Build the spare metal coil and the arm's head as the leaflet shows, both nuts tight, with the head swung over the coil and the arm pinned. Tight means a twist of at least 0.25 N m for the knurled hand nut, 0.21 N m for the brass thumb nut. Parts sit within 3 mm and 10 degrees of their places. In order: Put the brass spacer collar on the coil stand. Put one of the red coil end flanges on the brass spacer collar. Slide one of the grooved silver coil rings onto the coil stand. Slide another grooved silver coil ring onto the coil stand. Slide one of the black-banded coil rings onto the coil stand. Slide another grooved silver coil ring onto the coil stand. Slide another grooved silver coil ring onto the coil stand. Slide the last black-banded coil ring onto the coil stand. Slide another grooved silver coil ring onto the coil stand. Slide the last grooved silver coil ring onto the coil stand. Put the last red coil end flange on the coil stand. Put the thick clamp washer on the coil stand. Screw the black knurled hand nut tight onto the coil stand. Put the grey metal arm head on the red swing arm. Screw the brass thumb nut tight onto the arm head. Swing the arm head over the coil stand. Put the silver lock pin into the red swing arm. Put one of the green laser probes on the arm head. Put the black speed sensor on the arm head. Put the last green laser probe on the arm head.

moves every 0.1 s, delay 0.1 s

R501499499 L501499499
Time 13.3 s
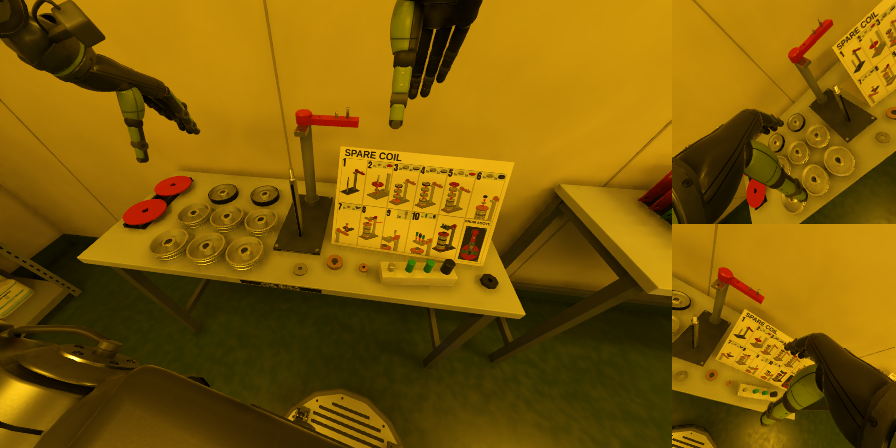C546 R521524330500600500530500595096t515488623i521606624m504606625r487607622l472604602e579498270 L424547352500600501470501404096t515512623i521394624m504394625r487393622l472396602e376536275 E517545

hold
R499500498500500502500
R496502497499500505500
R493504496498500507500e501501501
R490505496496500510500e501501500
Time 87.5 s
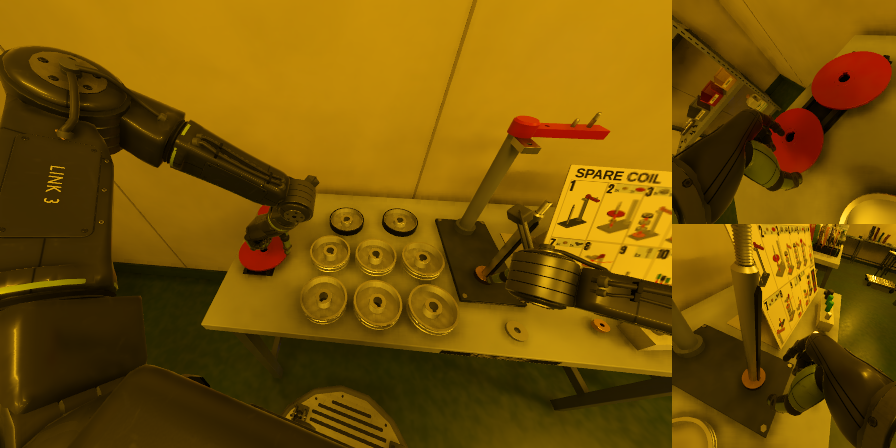C546 R594607314502590544600499498038t515510624i515584626m506543574r490540566l478539560e627551249 L459616344500600500594500465043t515493625i515413625m506457574r490460566l478461560e425522320 E517545

hold
R499500499
hold
L499502499
L499508499
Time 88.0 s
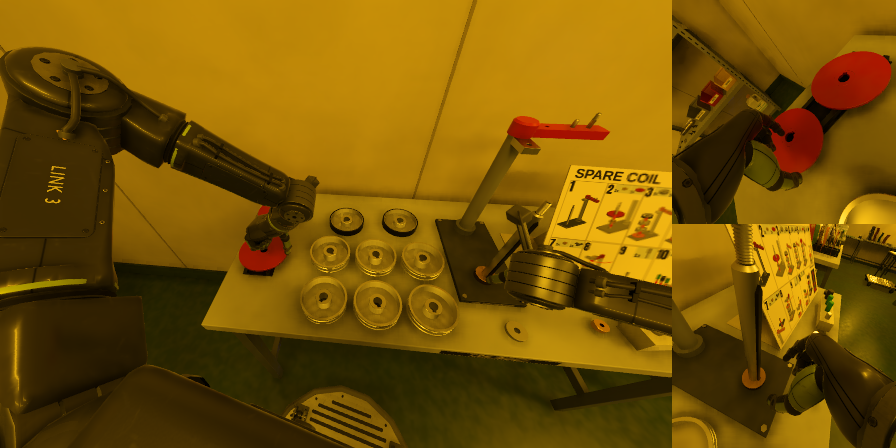C546 R594608314502590544600499498038t515510624i515584626m506543574r490540566l478539560e627551249 L459617344500600500594500465043t515493625i515413625m506457574r490460566l478461560e425523320 E517545

L499512500
L500511500
L500510499
L499509499
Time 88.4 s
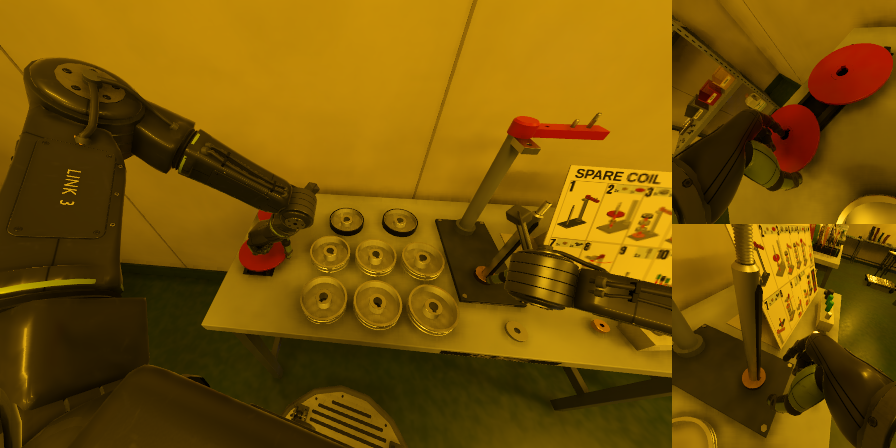C546 R594608314502590544600499498038t515510624i515584626m506543574r490540566l478539560e627551249 L459622343500600500594500465043t515493625i515413625m506457574r490460566l478461560e427526322 E517545

L499507499
hold
hold
Li499500500
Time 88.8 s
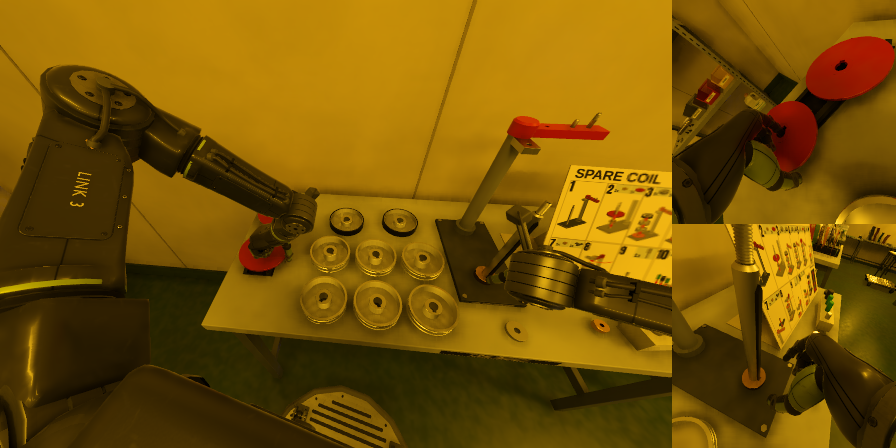C546 R594608314502590544600499498038t515510624i515584626m506543574r490540566l478539560e627551249 L459624343500600500594500465043t515493625i515413625m506457574r490460566l478461560e427527323 E517545

hold
Lt500497500i500505500
Li500505500
Li500505500
L500499500t500498500i500505500
Lt499498500i500505500
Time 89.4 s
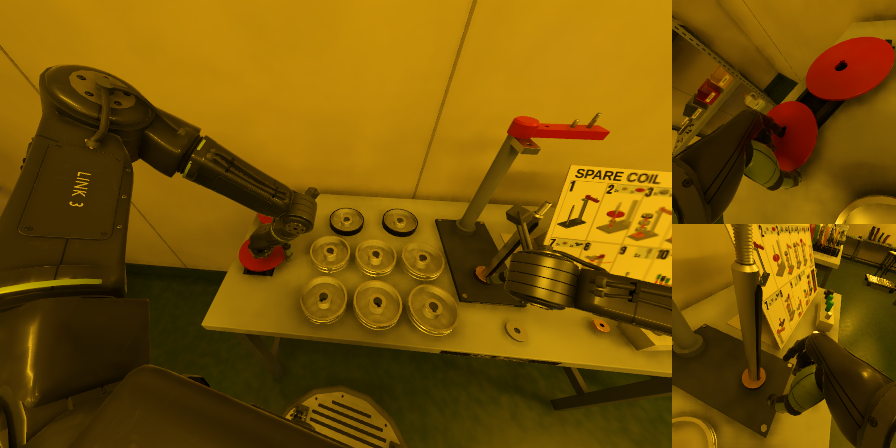C546 R594608314502590544600499498038t515510624i515584626m506543574r490540566l478539560e627551249 L459624343500600500594500465038t515490625i515418625m506457574r490460566l478461560e427527323 E517545

Lt499497500i500505500
Li500499500
L500499499500500501500t500498500i500503500
Lt501488499i501514498m500500498r500500498l501500498
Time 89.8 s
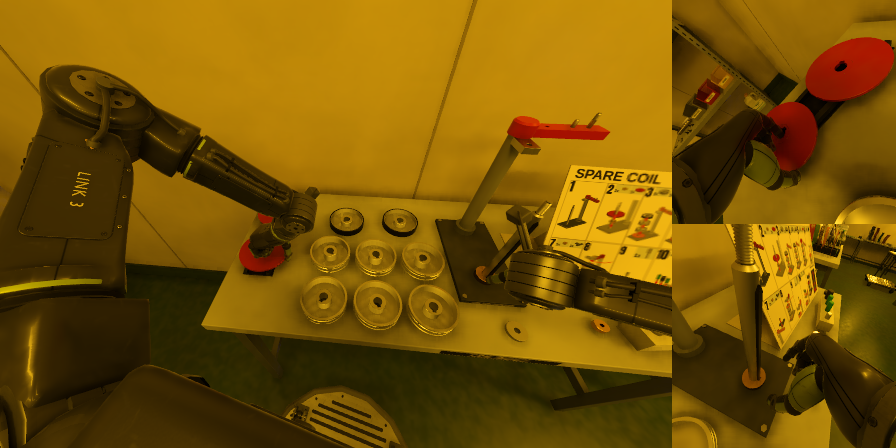C546 R594608314502590544600499498038t515510624i515584626m506543574r490540566l478539560e627551249 L459624344500600500594500465035t515489625i515420626m506457574r490460566l478461560e428527323 E517545

Lt502479497i503524496m500500497r500500497
L499498499t502475496i503526494m500500497l501499497
L499496499t502473494i503527493m500500497r500500497
L500493499m500500497r500500497l501500498
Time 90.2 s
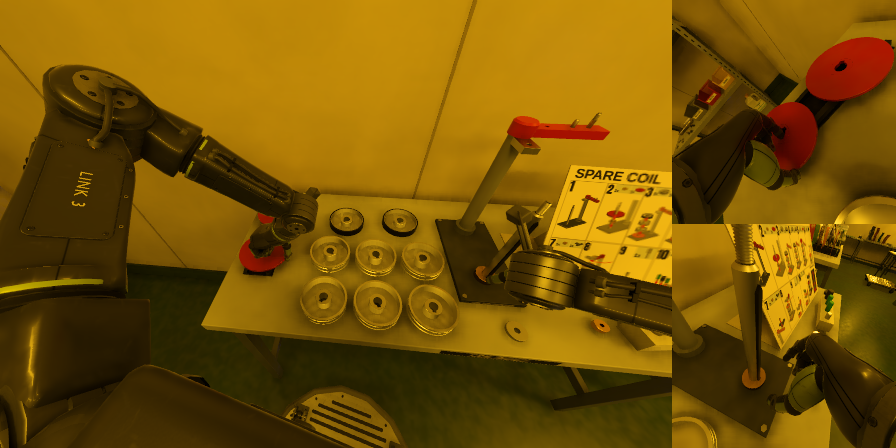C546 R594608314502590544600499498038t515510624i515584626m506543574r490540566l478539560e627551249 L459624344499600500594500465032t515487625i515423625m506457571r490460563l479460557e428527323 E517545

L500492499i503527493m500500497r500500497l500500498
L499492499500503500500m500500497r500500497l500500498
L498493497500509500500e491499496
L498496495500514500500m500500497r500499497l500499498e483506496
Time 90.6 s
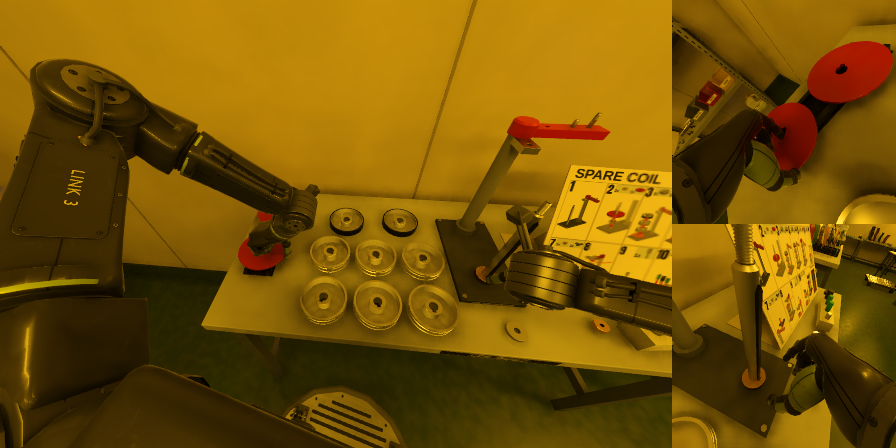C546 R594608314502590544600499498038t515510624i515584626m506543574r490540566l478539560e627551249 L459622343500600500592500461032t515487624i515423625m506457567r490460560l479460554e425525321 E517545

L497498494500517500500e480506495
L495498494501520500500m500500497l500499498
L495498494501523501500
L494499493500525501500m500499498r500499499l500499498
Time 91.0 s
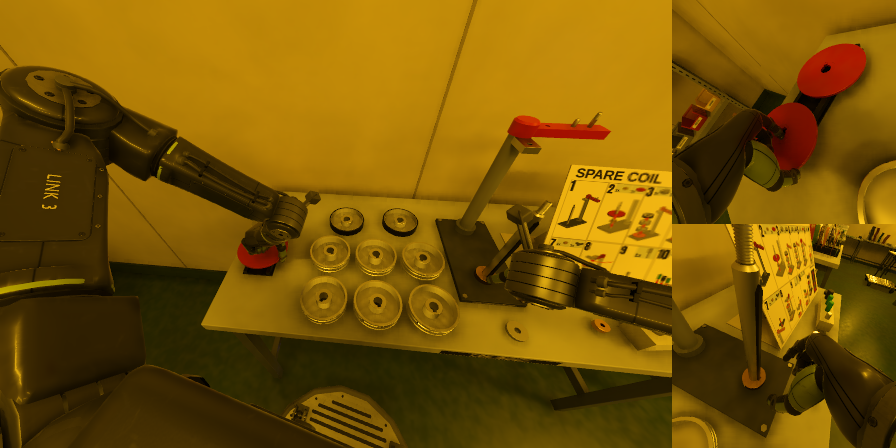C546 R594607314502590544600499498038t515510624i515584626m506543574r490540566l478539560e627551249 L458621341500600500578500437032t515487624i515423625m506456564r490459558l478459552e417526318 E517545

L493499494500527500500
L491498494500528500500e472496481
L490498494500529500500m500499500r499499499e469497477
L490499496500531500500e463501472
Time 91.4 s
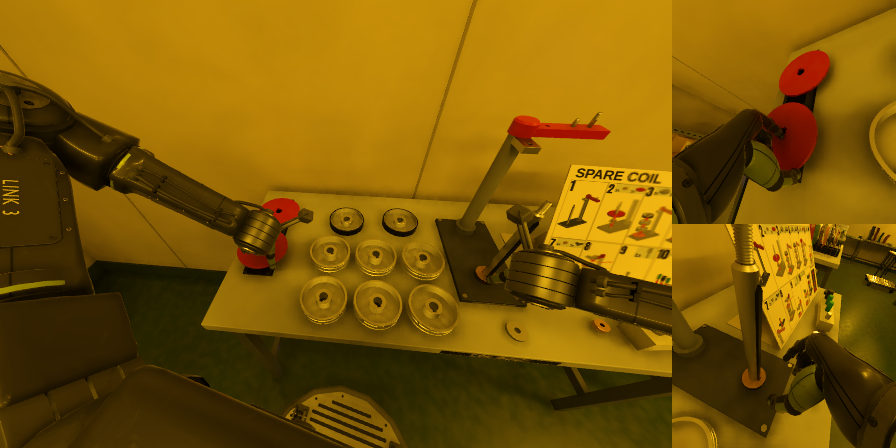C546 R594607314502590544600499498038t515510624i515584626m506543574r490540566l478539560e627551249 L455621339500600500550500413033t515487624i515423625m506456563r490458557l478458551e408525313 E517545

L489499497500532500500e456510464
L488499497500532500500e455515458
L489499498501532500500e463511459
L490498501501533500500e477498465
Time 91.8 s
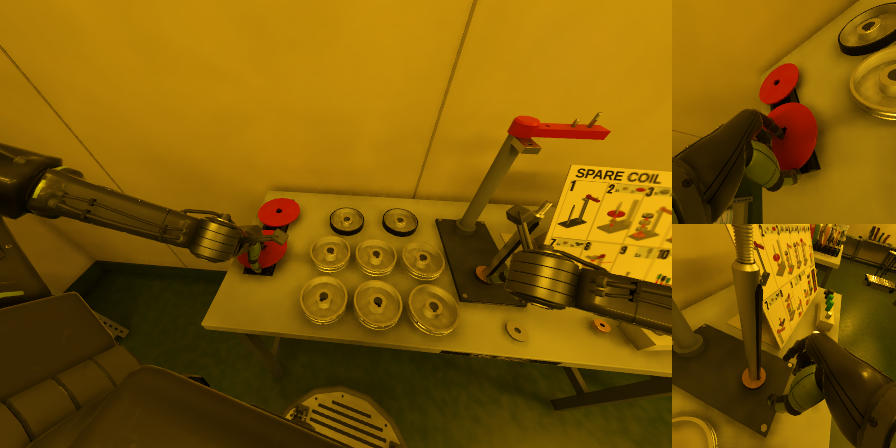C546 R594607314502590544600499498038t515510624i515584626m506543574r490540566l478539560e627551249 L450621337500600499497499400033t515487624i515423625m506455563r490458556l478458551e387529293 E517545

L491499503500533501500e493483477
L491498504500532501500e506473489
L491497505500531500500e515470499
L492497506501531500500e519474507
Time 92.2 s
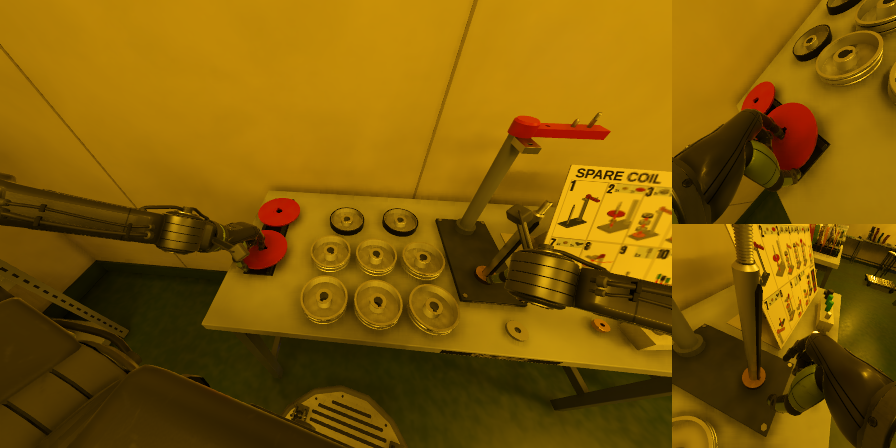C546 R594607314502590544600499498038t515510624i515584626m506543574r490540566l478539560e627551249 L445621339499600500450500414033t515487624i515423625m506455563r490458556l478458551e388519288 E517545

L494498506501530499500
L495499506500528499500
L496499506500526500500
L497498506500524500500
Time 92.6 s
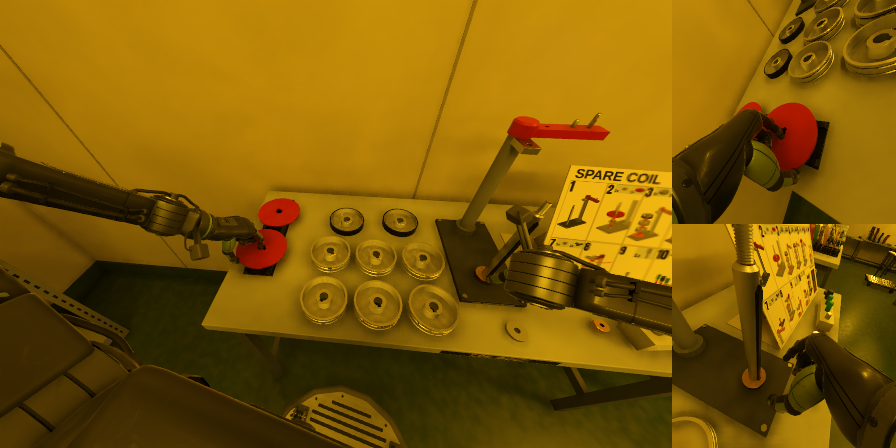C546 R594608314502590544600499498038t515510624i515584626m506543574r490540566l478539560e627551249 L442621342500600501417500444033t515487624i515423625m506455563r490458556l478458551e396513294 E517545

L498497506500522500500
L498498506500519500500e507505511
L499498505500516499500
L499500503500512499500
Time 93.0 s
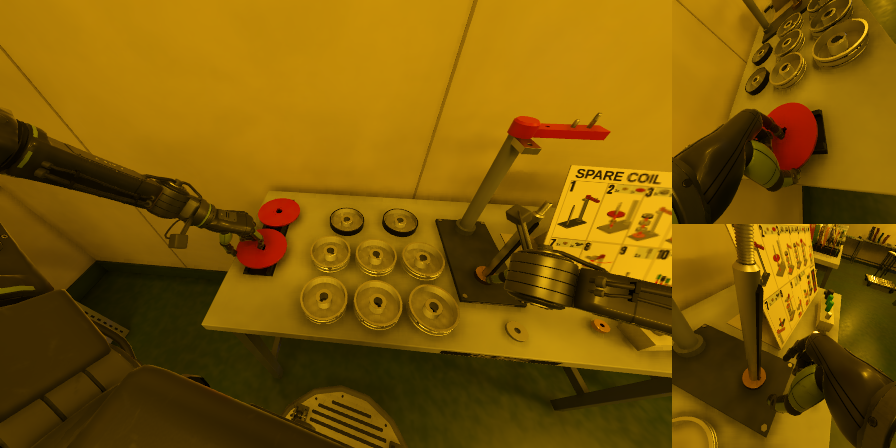C546 R594607314502590544600499498038t515510624i515584626m506543574r490540566l478539560e627551249 L441621345500600500404500473033t515487624i515423625m506455563r490458556l478458551e400514299 E517545

L500503501500506500500
L501504499
L501503499
L500503499
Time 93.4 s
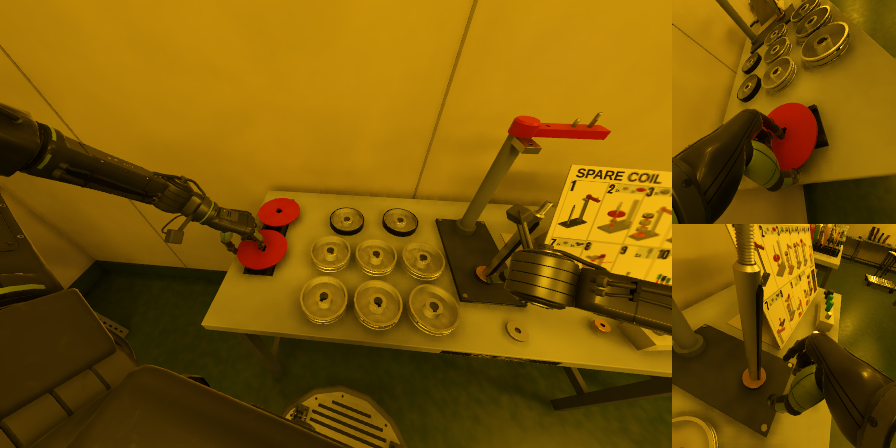C546 R594607314502590544600499498038t515510624i515584626m506543574r490540566l478539560e627551249 L441623345500600500402500481033t515487624i515423625m506455563r490458556l478458551e400516301 E517545

L500502499
L500501499
hold
L500500499
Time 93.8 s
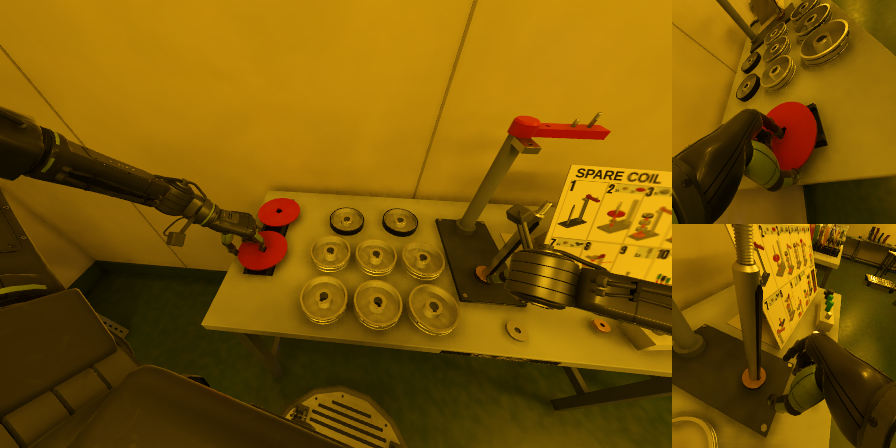C546 R594607314502590544600499498038t515510624i515584626m506543574r490540566l478539560e627551249 L441624345501600500402501481033t515487624i515423625m506455563r490458556l478458551e400517301 E517545

hold
hold
L500498499500500500500
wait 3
L500498499500500500500
hold
hold
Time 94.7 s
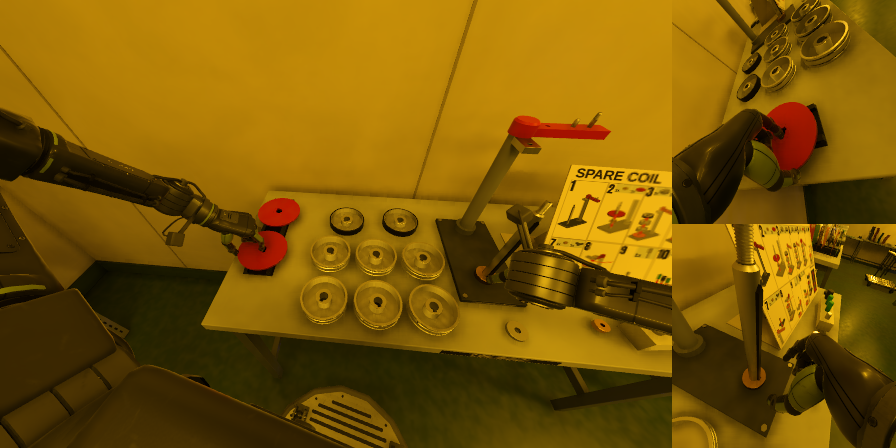C546 R594607314502590544600499498038t515510624i515584626m506543574r490540566l478539560e627551249 L441624345501600500402501481033t515487624i515423625m506455563r490458556l478458551e399517301 E517545

Lt503473495r500499500
L500499499t502480497i502521496
L500500499t500493499i500507499r500499500
L500501499500500501500t500501500i500499500r500501500
Lt499503500i500497500r500501500
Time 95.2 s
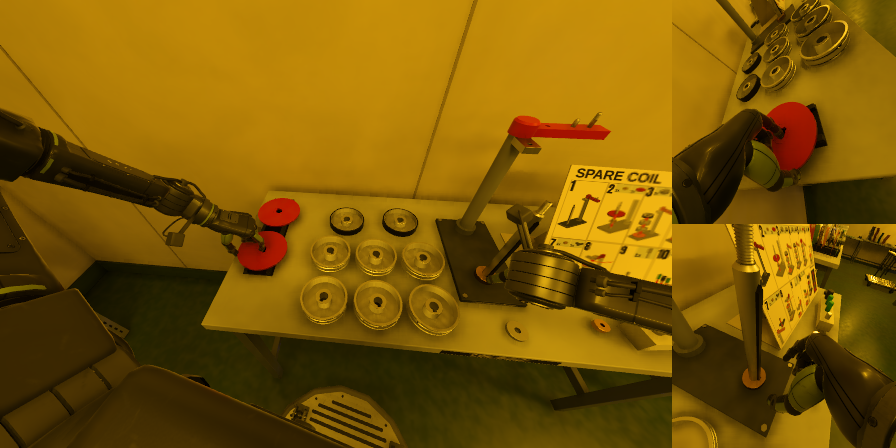C546 R594607314502590544600499498038t515510624i515584626m506543574r490540566l478539560e627551249 L441624345501600500402501481035t515488624i515422625m506455563r490457556l478458551e400517301 E517545

Lt500505500i501495500
Lt500506500i500492500m500501505r500501502l500502504
Lt500503500m500500506r500501506l500501503
Lt500500501i499497500m500500506r500500505l501502506
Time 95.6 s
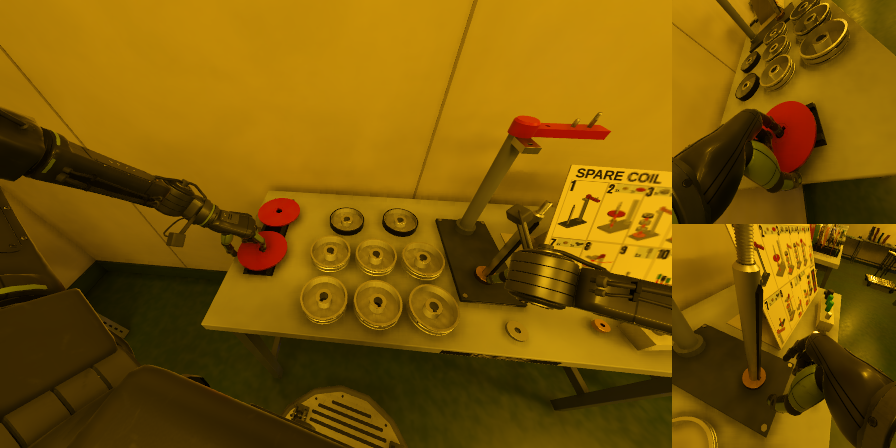C546 R594607314502590544600499498038t515510624i515584626m506543574r490540566l478539560e627551249 L441624345500600500402500481044t515494624i515415625m506456567r490459559l478460553e400517301 E517545

Lt500498500m500500506r500501503l501501503
Lm500501505r500500502l500500502
L501497500m500501504r500500502l500500502
L501489500r500500502
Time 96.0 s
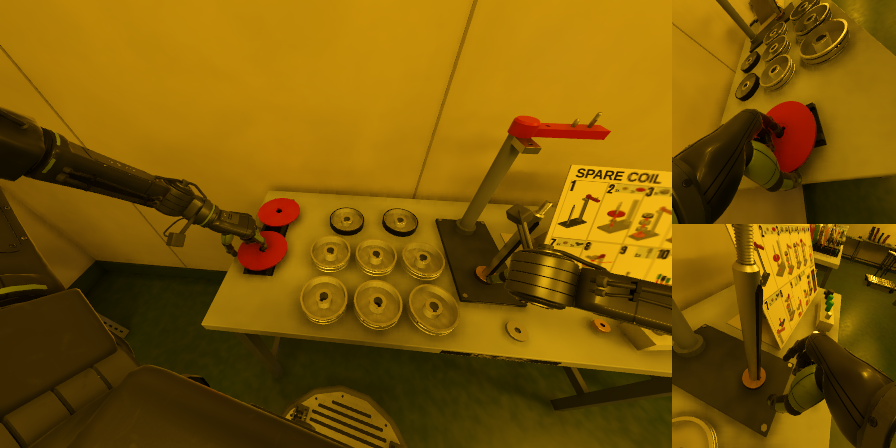C546 R594607314502590544600499498038t515510624i515584626m506543574r490540566l478539560e627551249 L441624345500600500402500481041t515492624i515415625m506456573r490459563l478460557e400517301 E517545

L500480499r500500502
L500474498r500500502l500500502
L501472498r500500502
L501476499l501500501
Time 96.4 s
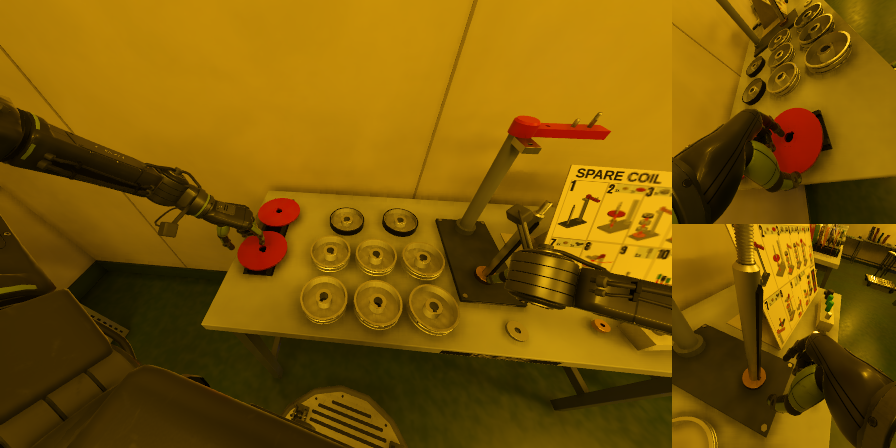C546 R594607314502590544600499498038t515510624i515584626m506543574r490540566l478539560e627551249 L441614345500600500402500481041t515492624i515415625m506456574r490459565l478461559e402510297 E517545

L500482499r500501501
L500490499
hold
L500499500
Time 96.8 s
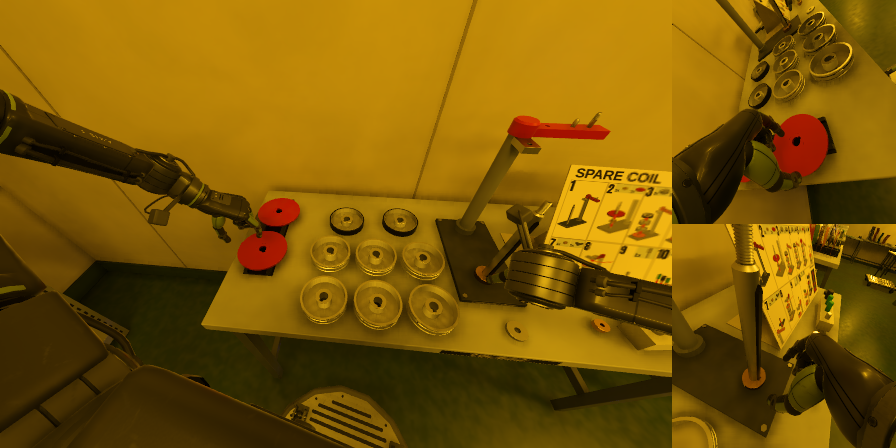C546 R594607314502590544600499498038t515510624i515584626m506543574r490540566l478539560e627551249 L441609345500600500402500481041t515492624i515415625m506456574r490460566l479461559e403506295 E517545

hold
hold
L501499500501500499500
L504499503503499498500
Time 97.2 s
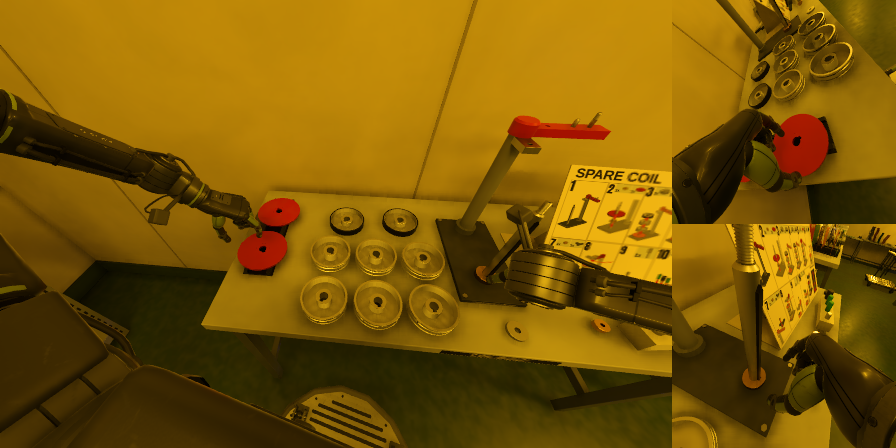C546 R594607314502590544600499498038t515510624i515584626m506543574r490540566l478539560e627551249 L441609346501600500402501481041t515492624i515415625m506456574r490460566l479461559e403507295 E517545

L507499508505497496500
L511498512507495494500
L513497516509493493500e485514496
L514495519510491492500e483517496
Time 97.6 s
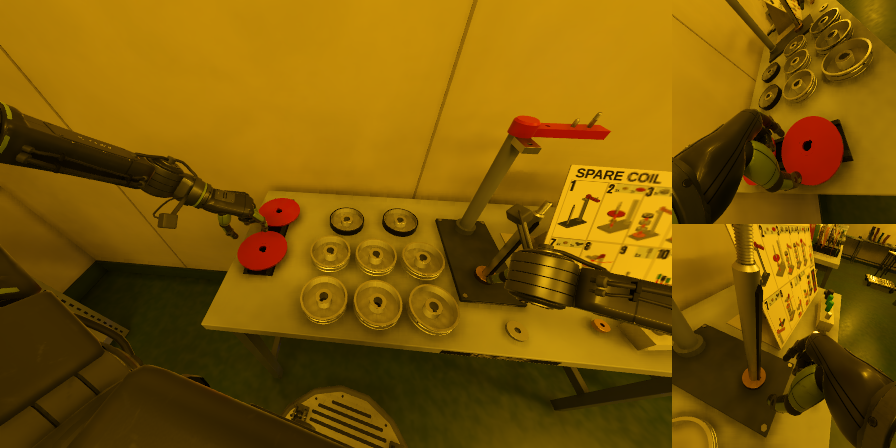C546 R594607314502590544600499498038t515510624i515584626m506543574r490540566l478539560e627551249 L445609350507599509403509476041t515492624i515415625m506456574r490460566l479461559e399510294 E517545

L514493522511489490500e478523494
L512491525512487490500e475528491
L509489525512485490500e474533489
L505487525511482490500e474537487
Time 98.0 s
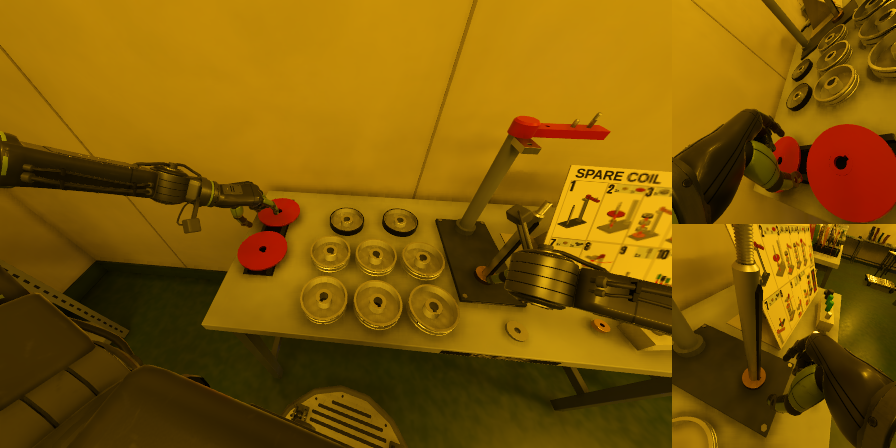C546 R594607314502590544600499498038t515510624i515584626m506543574r490540566l478539560e627551249 L452606363519594530413530460041t515492624i515415625m506456574r490460566l479461559e388523291 E517545

L499486523509480490500e475541485
L494487519506479491500
L489490515502479492500
L485493510499480492500e484549482
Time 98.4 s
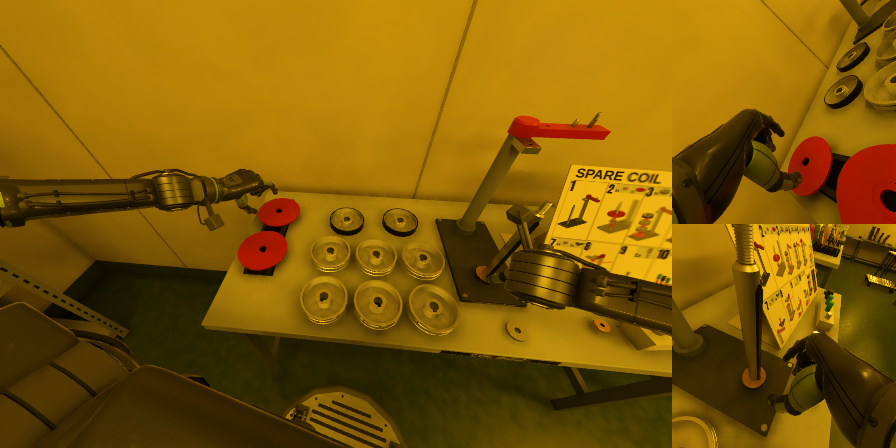C546 R594607314502590544600499498038t515510624i515584626m506543574r490540566l478539560e627551249 L450600374519588544435545439041t515492624i515415625m506456574r490460566l479461559e379541285 E517545

L483496503496481492500
L482500497493483493500e491554479
L483503491491485493500
L479509487487486493500e500546480
